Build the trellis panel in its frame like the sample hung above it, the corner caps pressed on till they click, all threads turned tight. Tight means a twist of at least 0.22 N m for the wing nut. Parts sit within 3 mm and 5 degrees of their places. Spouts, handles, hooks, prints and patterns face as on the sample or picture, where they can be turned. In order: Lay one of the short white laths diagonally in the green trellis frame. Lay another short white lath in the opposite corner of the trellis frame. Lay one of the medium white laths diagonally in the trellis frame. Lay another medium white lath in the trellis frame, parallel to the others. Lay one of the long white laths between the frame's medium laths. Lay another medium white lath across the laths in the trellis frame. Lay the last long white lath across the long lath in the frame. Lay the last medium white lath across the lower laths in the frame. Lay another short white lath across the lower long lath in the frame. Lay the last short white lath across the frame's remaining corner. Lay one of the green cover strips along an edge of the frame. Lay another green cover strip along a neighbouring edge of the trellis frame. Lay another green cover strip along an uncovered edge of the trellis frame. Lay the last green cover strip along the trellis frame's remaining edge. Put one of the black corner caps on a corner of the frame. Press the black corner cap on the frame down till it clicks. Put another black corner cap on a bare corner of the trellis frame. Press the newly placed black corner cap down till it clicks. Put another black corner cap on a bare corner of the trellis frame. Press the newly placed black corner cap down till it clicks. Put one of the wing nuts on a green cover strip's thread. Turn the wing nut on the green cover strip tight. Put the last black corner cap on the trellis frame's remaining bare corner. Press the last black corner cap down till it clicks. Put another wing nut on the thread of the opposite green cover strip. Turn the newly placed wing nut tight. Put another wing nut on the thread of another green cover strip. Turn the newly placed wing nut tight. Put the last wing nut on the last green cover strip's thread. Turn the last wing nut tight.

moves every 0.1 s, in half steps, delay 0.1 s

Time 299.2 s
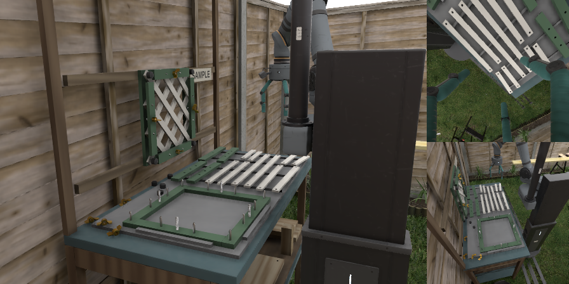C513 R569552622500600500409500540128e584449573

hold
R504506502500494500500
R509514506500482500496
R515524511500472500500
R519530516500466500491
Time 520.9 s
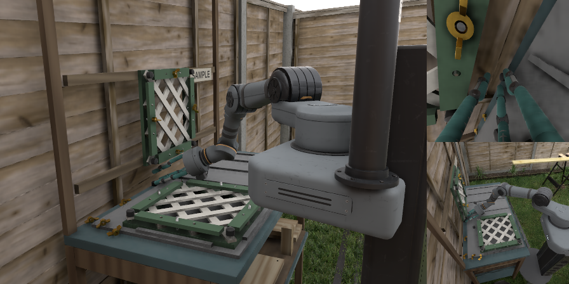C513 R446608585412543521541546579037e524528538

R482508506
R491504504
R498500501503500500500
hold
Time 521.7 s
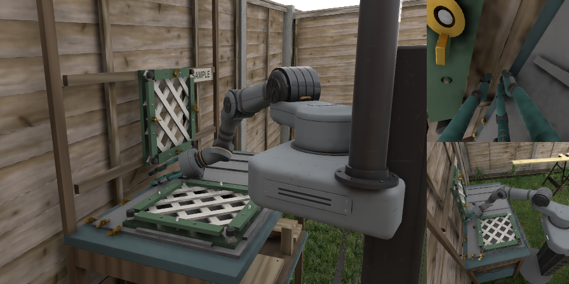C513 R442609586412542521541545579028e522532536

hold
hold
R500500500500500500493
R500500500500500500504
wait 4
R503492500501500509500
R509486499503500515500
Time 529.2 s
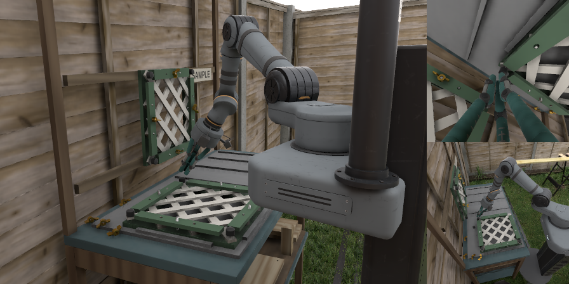C513 R474594564451585522566552446010e522478527

R500502500489534495500
R500502500489536495500
R501500502489536495500
R500500500490536497500
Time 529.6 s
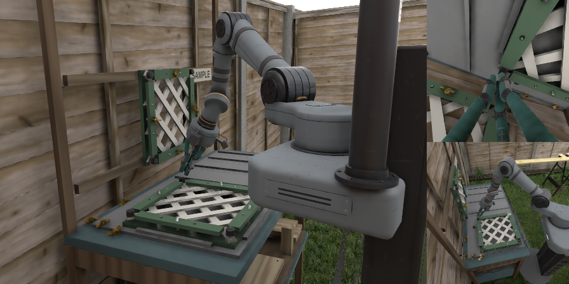C513 R474594564461588526550544426010e517476523

R502500499490536497500
R502502499490536497500
R500500500492534499500
R503500500492536499500
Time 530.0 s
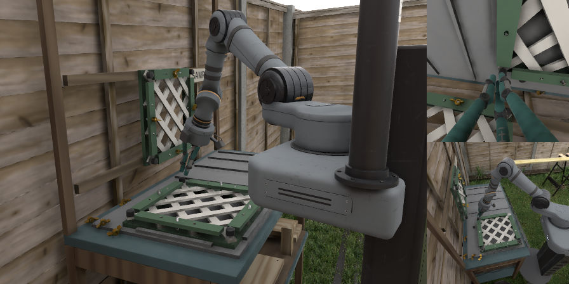C513 R474594564470591529529537412010e512475520

R503500500492536499500
R500500500493536500500
R500500500493536500500
R500500500493536500500
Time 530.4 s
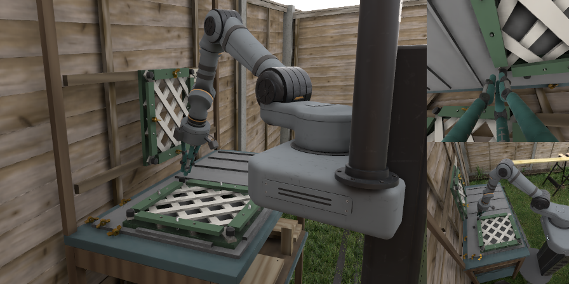C513 R475595564480593530500531405010e508475517

R500500500493536500500
R502500499493536500500
R503500500492536503500
R502502499492536503500
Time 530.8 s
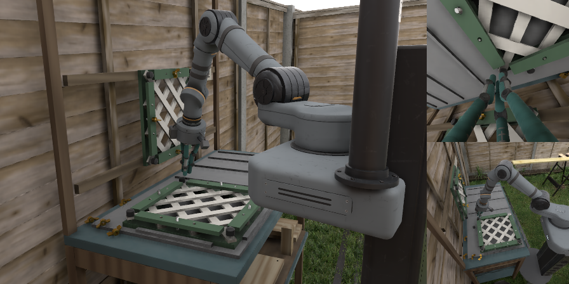C513 R475595564487595530476526406010e505475516

R500500500494536502500
R500500500494536502500
R500500500492536503500
R500500500492536503500
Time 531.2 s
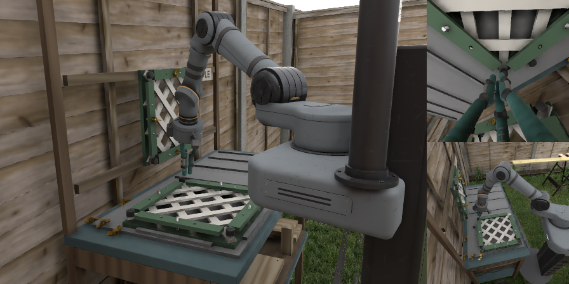C513 R475595563493596527450520416010e503476515

R502500499492536503500
R500502497494536505500
R500502497494536505500
R502500499492536503500
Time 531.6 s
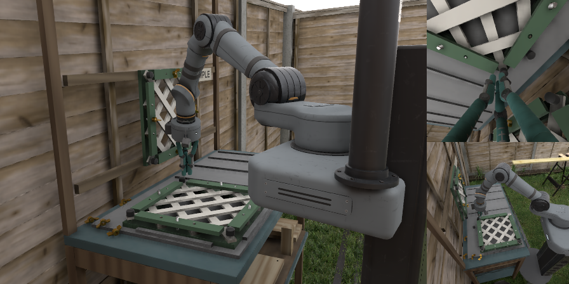C513 R475595563497597523426513434009e501478516

R502500499491536504500
R500500500491536504500
R500500500492536503500
R500500497492536503500
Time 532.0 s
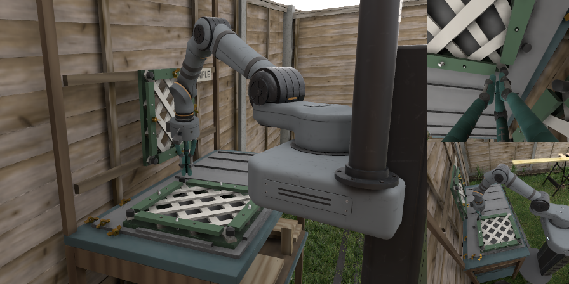C513 R476595563500599517412508454010e501480517

R499502496491536504500
R500502497491536504500
R500500500491536504500
R499500498491534504500
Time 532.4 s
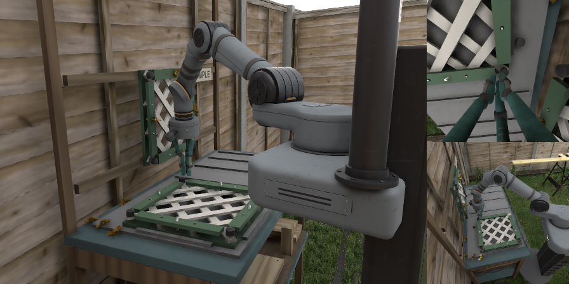C513 R476595562501599510402503480010e501483518

R500500497490534503500
R499500498490536503500
R491498504491532501500
R480496507493524500500
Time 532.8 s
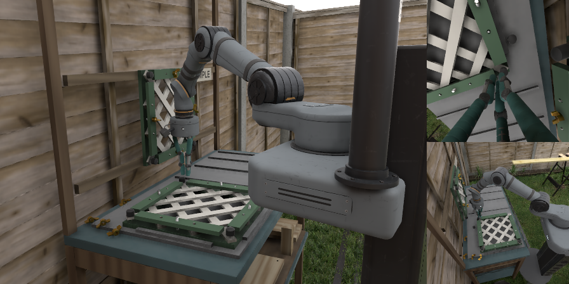C513 R475595562500600502400500506010e501486521

R477498509497514500500
R483504507
R491506504
hold
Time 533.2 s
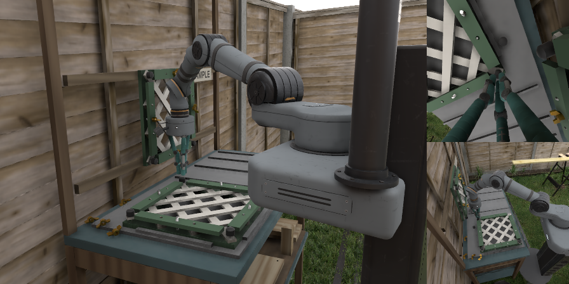C513 R471595564501600500401501515010e500491522

hold
hold
R498508501
R498518501500500503500
R497520500
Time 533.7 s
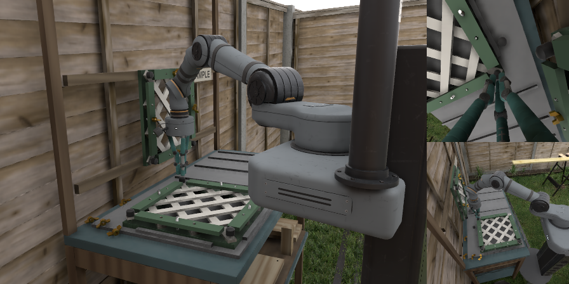C513 R471596564501600500401500515010e499492522

R500518500
R500518500
R500524500
R500530500
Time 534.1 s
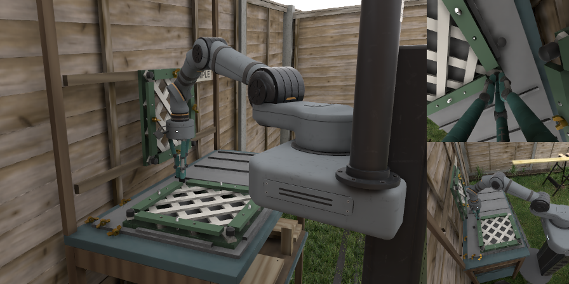C513 R471598564499600500401499515010e499493523

R500534500
hold
hold
R500524500
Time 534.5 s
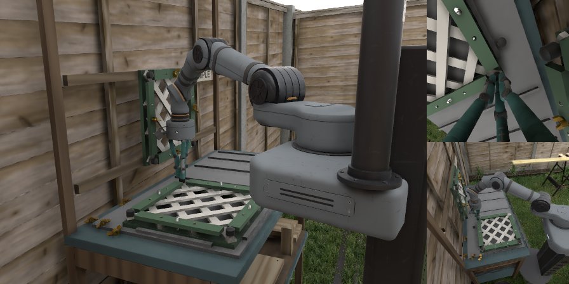C513 R471598564499600501401499515010e499494523

R500516500
R500506500
R500498500
R500496500
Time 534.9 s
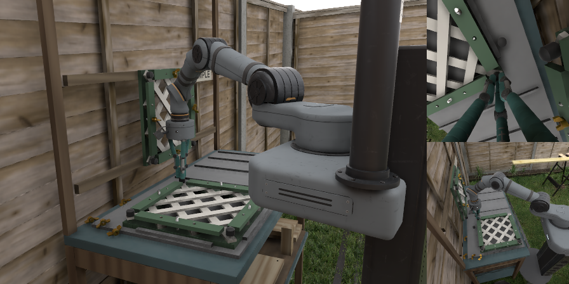C513 R471598564499600500401499515010e499493523

R500494500500498500519
hold
hold
hold
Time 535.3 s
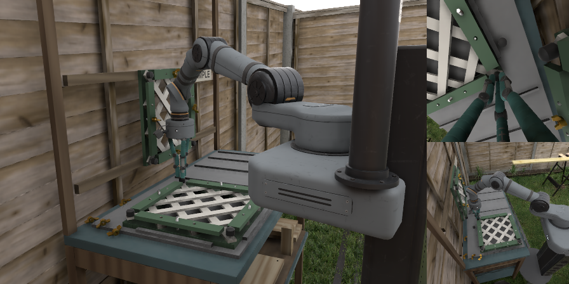C513 R471598564499600500401499514015e499493523

hold
hold
hold
R500504500
